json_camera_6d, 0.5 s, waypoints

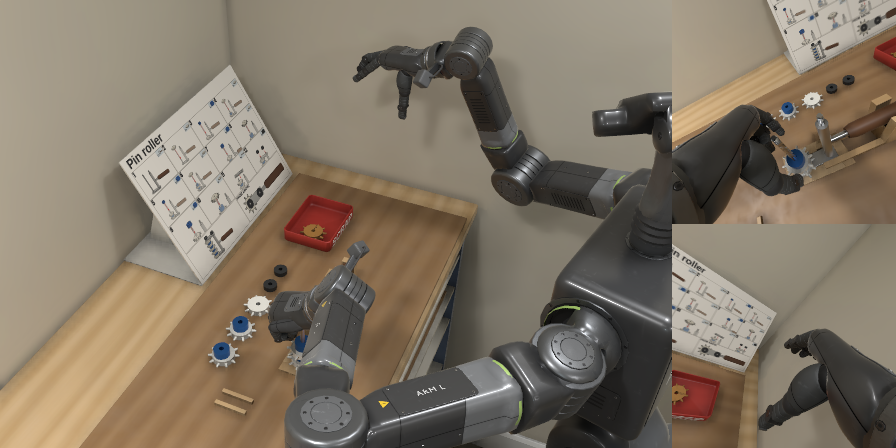R 88 -255 1508, -31 55 78, -72 -67 19, 96, tips 15 -12 123, 21 106 124, 4 106 125, -13 107 122, -28 104 102. L -61 185 1339, 8 60 80, 92 26 -29, 42, tips 15 -7 124, 15 -86 125, 7 -43 74, -9 -40 66, -21 -39 60. Base. Camera 1100, 1 -77 -64
{"right": {"position": [0.088, -0.255, 1.508], "rotation": [-0.621, 0.501, -0.603, -0.720, -0.668, 0.188], "gripper": 0.096, "thumb": [0.015, -0.012, 0.123], "index": [0.021, 0.106, 0.124], "middle": [0.004, 0.106, 0.125], "ring": [-0.013, 0.107, 0.122], "little": [-0.028, 0.104, 0.102]}, "left": {"position": [-0.061, 0.185, 1.339], "rotation": [0.380, -0.758, 0.531, 0.922, 0.259, -0.289], "gripper": 0.042, "thumb": [0.015, -0.007, 0.124], "index": [0.015, -0.086, 0.125], "middle": [0.007, -0.043, 0.074], "ring": [-0.009, -0.040, 0.066], "little": [-0.021, -0.039, 0.060]}, "base": [0.000, 0.000, 0.000]}

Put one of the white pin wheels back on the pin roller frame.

{"right": {"position": [0.088, -0.255, 1.508], "rotation": [-0.621, 0.501, -0.602, -0.720, -0.668, 0.187], "gripper": 0.096, "thumb": [0.015, -0.012, 0.123], "index": [0.021, 0.106, 0.124], "middle": [0.004, 0.106, 0.125], "ring": [-0.013, 0.107, 0.122], "little": [-0.028, 0.104, 0.102]}, "left": {"position": [-0.063, 0.115, 1.288], "rotation": [0.379, -0.759, 0.530, 0.922, 0.258, -0.289], "gripper": 0.042, "thumb": [0.015, -0.008, 0.124], "index": [0.015, -0.086, 0.125], "middle": [0.007, -0.043, 0.074], "ring": [-0.010, -0.039, 0.066], "little": [-0.021, -0.039, 0.059]}, "base": [0.000, 0.000, 0.000]}
